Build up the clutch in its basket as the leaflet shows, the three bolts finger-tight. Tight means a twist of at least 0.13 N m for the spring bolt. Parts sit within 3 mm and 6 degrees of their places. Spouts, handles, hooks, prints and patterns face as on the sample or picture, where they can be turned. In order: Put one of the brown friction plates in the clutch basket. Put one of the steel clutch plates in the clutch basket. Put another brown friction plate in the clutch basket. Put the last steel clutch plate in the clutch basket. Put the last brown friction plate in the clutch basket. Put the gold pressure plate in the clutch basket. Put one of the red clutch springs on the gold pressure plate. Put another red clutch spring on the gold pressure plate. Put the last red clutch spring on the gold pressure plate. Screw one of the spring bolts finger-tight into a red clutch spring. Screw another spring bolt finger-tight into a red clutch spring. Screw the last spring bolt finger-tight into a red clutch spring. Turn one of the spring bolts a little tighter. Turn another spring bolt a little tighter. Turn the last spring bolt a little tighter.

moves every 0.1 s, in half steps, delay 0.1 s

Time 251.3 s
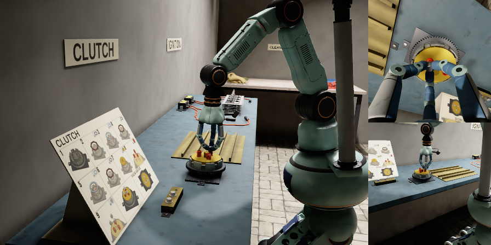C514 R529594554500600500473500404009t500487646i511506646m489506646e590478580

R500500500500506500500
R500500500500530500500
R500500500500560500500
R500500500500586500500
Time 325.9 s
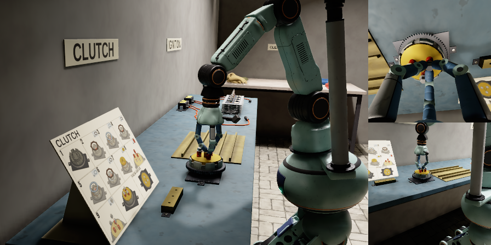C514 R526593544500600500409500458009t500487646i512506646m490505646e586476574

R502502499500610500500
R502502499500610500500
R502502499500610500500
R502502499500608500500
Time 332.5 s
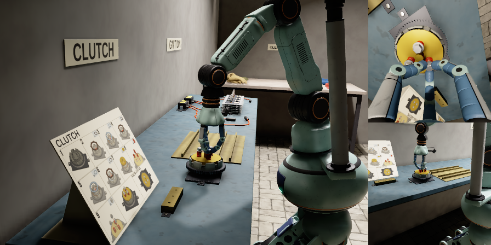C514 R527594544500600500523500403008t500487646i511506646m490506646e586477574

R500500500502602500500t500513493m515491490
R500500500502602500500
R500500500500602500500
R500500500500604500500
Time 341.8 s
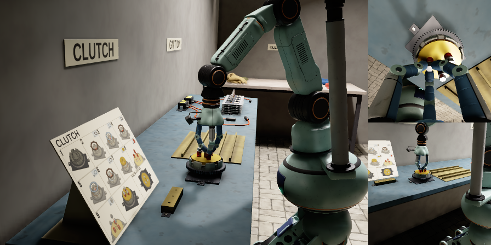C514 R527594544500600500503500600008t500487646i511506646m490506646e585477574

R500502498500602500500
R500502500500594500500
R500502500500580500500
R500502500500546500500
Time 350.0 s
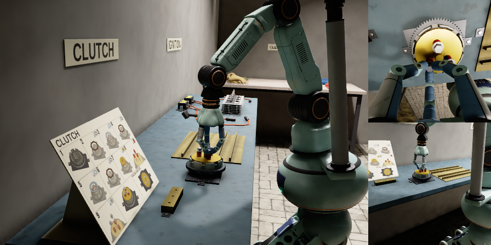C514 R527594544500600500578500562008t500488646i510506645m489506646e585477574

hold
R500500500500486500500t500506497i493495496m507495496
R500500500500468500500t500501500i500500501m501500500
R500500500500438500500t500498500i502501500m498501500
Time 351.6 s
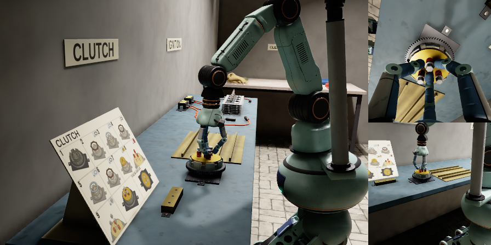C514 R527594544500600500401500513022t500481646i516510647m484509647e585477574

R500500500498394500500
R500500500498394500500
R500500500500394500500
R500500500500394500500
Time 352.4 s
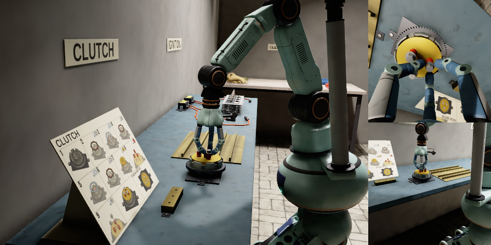C514 R527594544500600500490500401022t500481646i516510647m484509647e585477574

R500500500500396500500
R500500498500394500500
R500500498500394500500
R500500500500402500500
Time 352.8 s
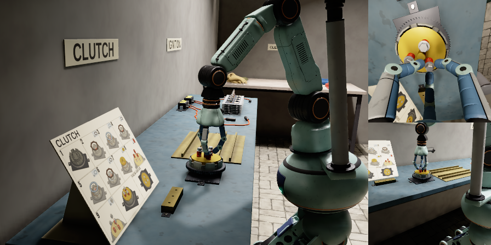C514 R527594544500600500564500423022t500481646i516510647m484509647e585477574

R500500500500418500500
R500500500500452500500
hold
hold
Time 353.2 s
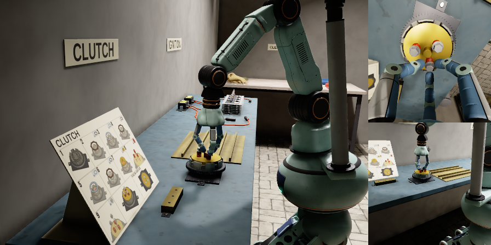C514 R527594544500600500593500463022t500481646i516510647m484509647e585477574

R500500500500500500500
hold
Rt500504500i496497500m504498500
hold
Rt500504500i496497500m504498500
Rt500504500i495498500m504497500
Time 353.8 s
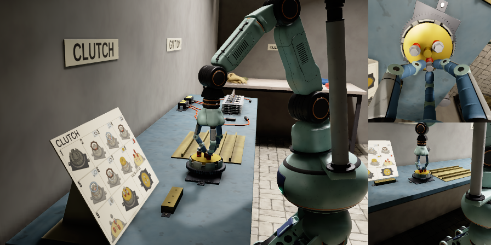C514 R527594544500600500593500463015t500484646i514507647m486508647e585477574

Rt500504500i495498500m504497500
Rt500499500i500500499m502499500
R500500500t500504498i493496496m506496496
Rt500509495i487493492m512493492
R500500500500504500500
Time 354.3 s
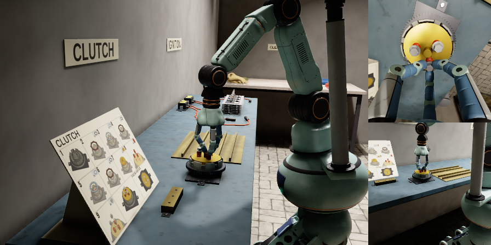C514 R527594544500600500593500463012t500485647i512507647m488507647e586477574

R500500500500530500500i488494494m510494494
R500500500500560500500i489494494
R500500502500582500500
R500500502500594500500t500509496i489493493m511494494
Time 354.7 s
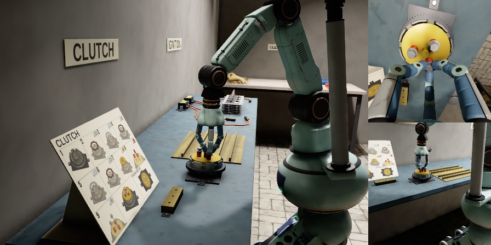C514 R527594544500600500582500443009t500487646i511506646m489506646e585477574

R500500500500602500500t500510495i487492492m513493493
R500500500500604500500t500511494i486491491m514492491
R500500502500602500500t500512494i485491491m515492491
R500500502502602500500
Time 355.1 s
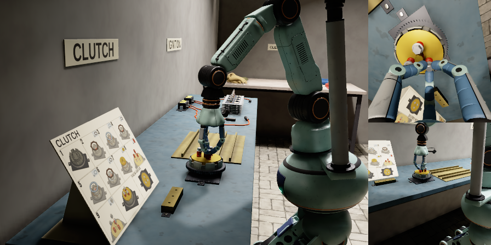C514 R527594544500600500521500402009t500487646i511506646m489506646e585477574

R500500500502604500500t500511494
R500500500500602500500
R500500500500600500500
R500500500500602500500
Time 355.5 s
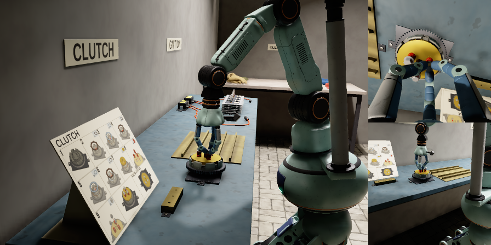C514 R526594544500600500439500421008t500487646i511506646m490506646e585477574

R500500500500602500500
R500500502500604500500
R500500500500602500500
R502500500500602500500
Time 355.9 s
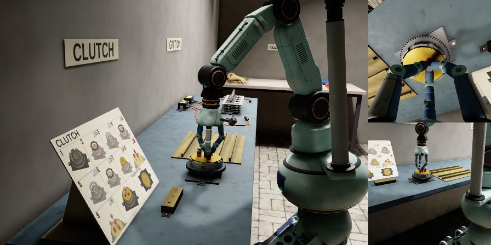C514 R526594544500600500403500476008t500487646i511506646m490506646e585477574

R502500500500602500500
R500500500502604500500
R500500500502602500500
R500500500500600500500
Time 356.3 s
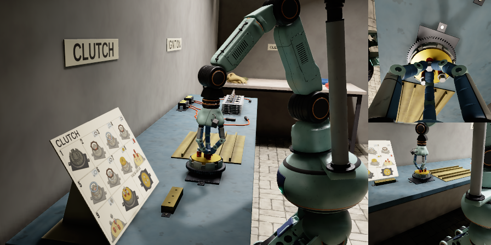C514 R526594544500600500414500551008t500487646i511506646m490506646e585477574

R500500500500604500500
R500500500500602500500
R500500500500602500500
R500500500500602500500i486490491
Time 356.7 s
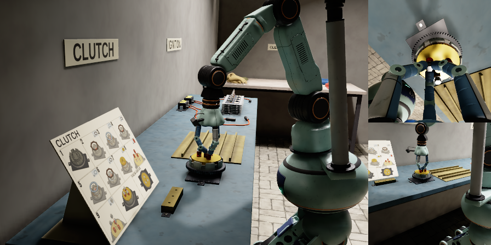C514 R527594544500600500483500599008t500487646i510506646m490506646e585477574

R500502500500602500500
R500502500500600500500
R500500498500594500500
R500500498502580500500
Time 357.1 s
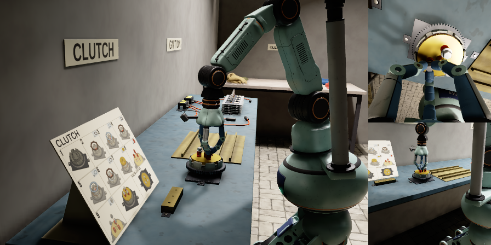C514 R527594544500600500556500583008t500487646i511506646m490506646e585477574

R500502500502548500500
hold
hold
hold
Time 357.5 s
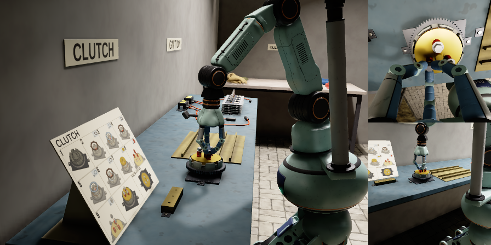C514 R527594544500600500578500563008t500487646i511505646m490506646e585477574

R500500500498486500500t500506497i493495496m507496496
R500500500498468500500t500501500i499500500m501500500
R500500500500438500500t500498500i502501500m498501500
R500500500500410500500t500496500i504502500m497502500
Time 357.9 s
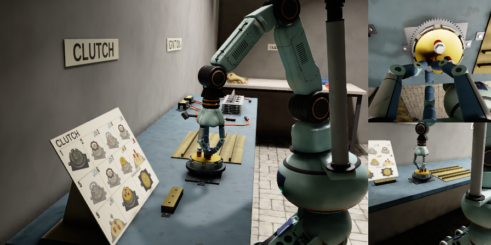C514 R527594544500600500566500575010t500486646i511506646m488506646e585477574

R500502500500396500500t500496500m497502500
R500500500500394500500t500497500i503501500
R500500500498394500500t500499500i503501500m498502500
R500500500498394500500t500499500i502501500m498502500
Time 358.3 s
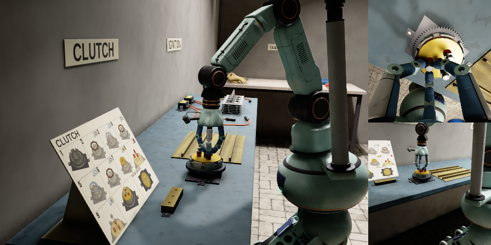C514 R527594544500600500505500600017t500482646i514508646m486507646e585477574

R500500500500394500500i502501500
R498500500500396500500
R500500500500392500500m499501500
R500500500500396500500t500499500
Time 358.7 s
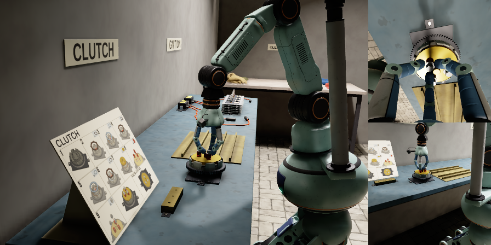C514 R527594544500600500425500566021t500481646i517509646m484509646e585477574

R500500500499396498500
R500500500499396498500i500501500
R500500500500394500500
R500500500500394500500
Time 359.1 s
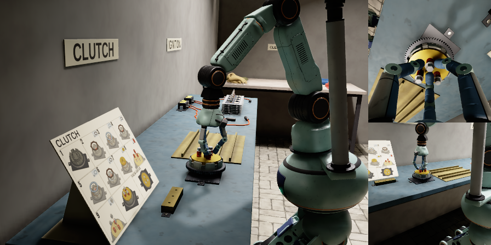C514 R527594544500600500400500492023t500480646i517509646m483510646e585477574

R500500500500394500500
R500500500500394500500
R500500500500394500500
R500500500498392500500
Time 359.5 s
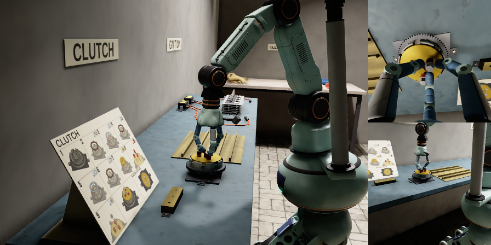C514 R527594544500600500428500430023t500480646i517510646m483510646e585477574

R500500500498394500500
R500500500500396500500
R500500500500394500500
R500500500500394500500
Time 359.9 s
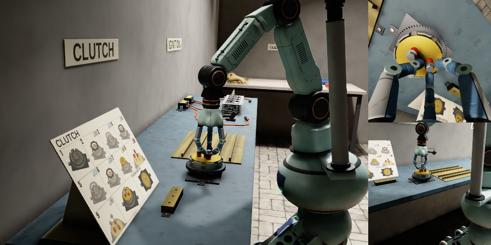C514 R527594544500600500501500400023t500480646i517510646m483510646e585477574

R500500500500394500500
R500500500500396500500
R500500500500404500500
R500500500500418500500
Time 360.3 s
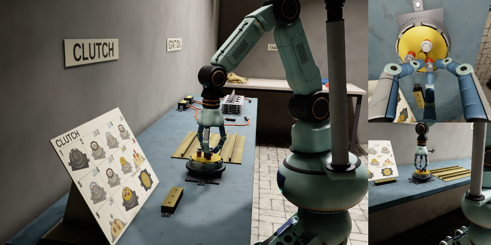C514 R527594544500600500572500431023t500480646i517510646m483510646e585477574

R500500500500450500500
hold
hold
hold
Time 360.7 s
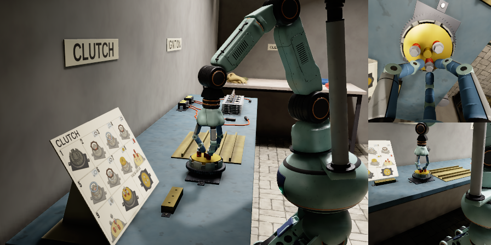C514 R527594544500600500593500464023t500480646i517510646m483510646e585477574

Rt500504500i496498500m503498500
hold
Rt500504500m503498500
Rt500504500i496497500m504498500
Rt500504500m504498500
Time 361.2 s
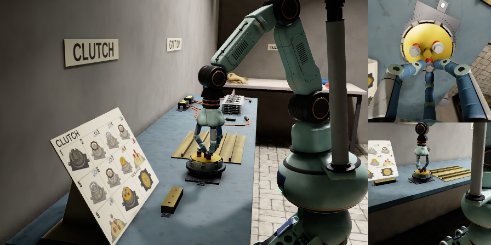C514 R527594544500600500593500464016t500484646i514508646m486508646e585477574

Rt500504500i496498500m504498500
Rt500501499i499499499m501499499
Rt500508496i489494494m510494494
Rt500516491i480488486m520488486
Rt500521488i475486481m525485481
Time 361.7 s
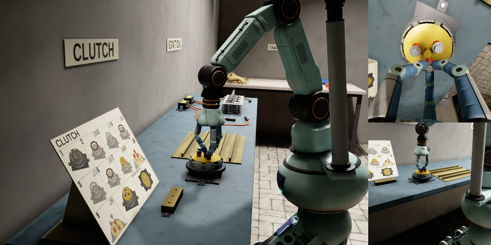C514 R527594544500600500593500464011t500486646i511507646m488507646e585477574

R500500500500516500500i476486482m524486482
R500500500500546500500
R500500500500574500500m524487483
R500500498500592500500
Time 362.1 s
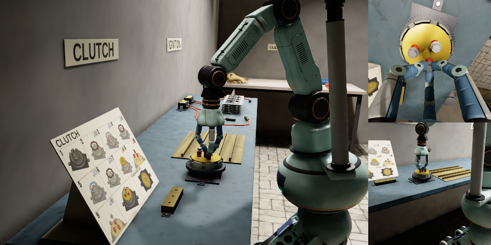C514 R527594544500600500586500450008t500488646i510506646m489506645e585477574

R500500498502600500500
R500500500502604500500
R500500500500606500500
R500500500500604500500
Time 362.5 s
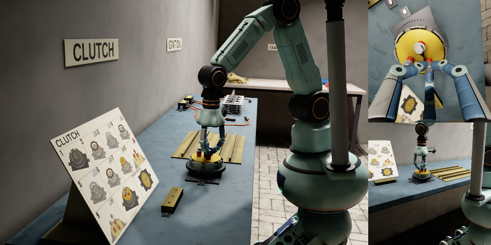C514 R527594544500600500521500402008t500488646i510506646m489506645e585477574

R500500500502606500500
R500500498502604500500
R500500500500604500500
R500500500500606500500
